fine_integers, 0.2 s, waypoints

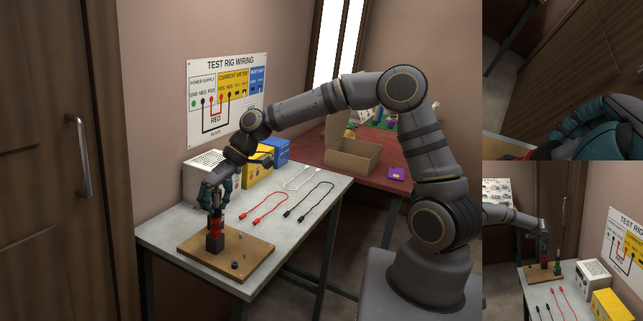R 530 37 140, 0 0 -100, 60 80 0, 20, tips 11 21 104, 20 54 105, 5 54 105. Base. Camera 206 676 559, 36 -85 -38, -91 -40 5
53027,3742,13975,-9898,-29809,61,2036,1115,2125,10416,2001,5399,10526,518,5443,10537,0,0,0

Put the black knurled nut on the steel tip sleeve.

52912,3624,13755,-17491,-26060,54,546,1412,3013,10219,1923,4974,10424,510,5041,10420,6,7,-2
